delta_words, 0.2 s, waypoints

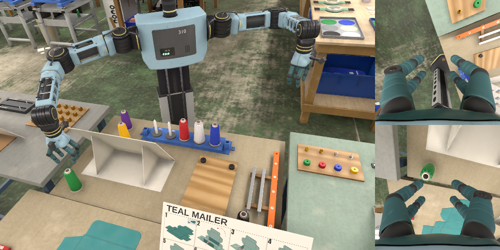R -546 759 745, 1 100 1, 100 -1 -8, 52, tips 18 -34 131, 19 34 131, -19 34 131, -19 -34 131. L 434 614 1004, 0 100 0, -63 0 -78, 48, tips 19 32 131, 19 -32 131, -19 -32 131, -19 32 131. Base. Camera 968, -4 64 77, 100 7 0

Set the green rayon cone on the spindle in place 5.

R left 32 down 42 away 4 tipnear 1 cw 6 open 1t500500500i500500500m500500500r500500500 L right 0 close 1t500501500i500501500m500500500r500500500
